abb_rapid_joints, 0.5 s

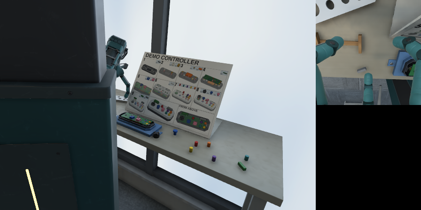R joints 17 4 115 24 -85 145, 445 -68 73, 3 -2 -100, -92 -38 -2, 96, tips 0 -56 152, 49 28 153, -49 28 153. Torso joints 660. Base. Camera -400 -141 376, 91 -15 -38, -14 -99 6
MoveAbsJ [17.3,4.1,114.8,23.9,-84.6,145.1], vmax, fine, tool0;
g_MoveTo 95.8;
Set_thumb [0.0,-56.4,152.5];
Set_index [48.5,28.0,152.8];
Set_middle [-48.6,28.1,152.8];
Set_torso [659.7];
Set_base [0.0,0.0,0.0];

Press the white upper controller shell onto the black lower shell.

MoveAbsJ [16.2,23.5,82.7,31.3,-80.2,129.3], vmax, fine, tool0;
g_MoveTo 96.1;
Set_thumb [0.0,-56.6,152.4];
Set_index [49.1,27.9,152.8];
Set_middle [-48.7,28.6,152.8];
